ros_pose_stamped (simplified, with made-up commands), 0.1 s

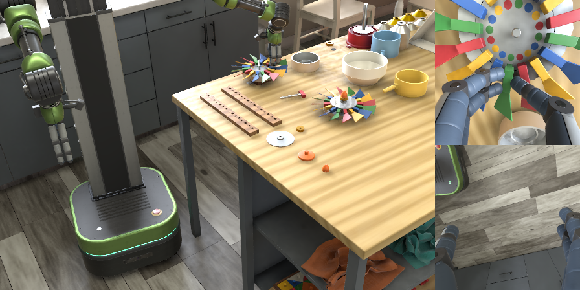R 659 -171 1046, 0 0 -100, 100 0 0, 126, tips 0 -75 146, 12 74 147, -12 74 147. L 129 736 880, 3 -5 -100, -99 15 -3, 7, tips 0 12 145, 12 -12 146, -12 -13 146. Base. Camera 1911 -129 1810, -78 26 -56, 35 93 -6
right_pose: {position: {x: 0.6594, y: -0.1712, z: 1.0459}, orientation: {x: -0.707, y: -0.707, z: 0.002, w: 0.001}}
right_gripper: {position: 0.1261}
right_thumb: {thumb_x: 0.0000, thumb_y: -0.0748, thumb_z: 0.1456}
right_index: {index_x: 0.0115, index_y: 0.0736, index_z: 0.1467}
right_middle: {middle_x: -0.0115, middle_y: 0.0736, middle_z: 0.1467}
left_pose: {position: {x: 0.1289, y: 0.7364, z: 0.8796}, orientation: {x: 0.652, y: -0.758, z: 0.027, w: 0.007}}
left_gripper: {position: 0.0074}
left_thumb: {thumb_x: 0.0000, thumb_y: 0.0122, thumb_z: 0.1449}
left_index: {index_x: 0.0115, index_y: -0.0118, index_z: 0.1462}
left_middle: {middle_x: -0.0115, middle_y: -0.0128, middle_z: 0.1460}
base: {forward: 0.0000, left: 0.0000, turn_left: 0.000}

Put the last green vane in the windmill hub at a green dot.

right_pose: {position: {x: 0.6595, y: -0.1711, z: 1.0459}, orientation: {x: -0.707, y: -0.707, z: 0.002, w: 0.001}}
left_pose: {position: {x: 0.1297, y: 0.7367, z: 0.8792}, orientation: {x: 0.652, y: -0.758, z: 0.027, w: 0.006}}
left_gripper: {position: 0.0061}
left_index: {index_x: 0.0115, index_y: -0.0123, index_z: 0.1463}
left_middle: {middle_x: -0.0115, middle_y: -0.0134, middle_z: 0.1461}
base: {forward: 0.0000, left: 0.0001, turn_left: 0.000}
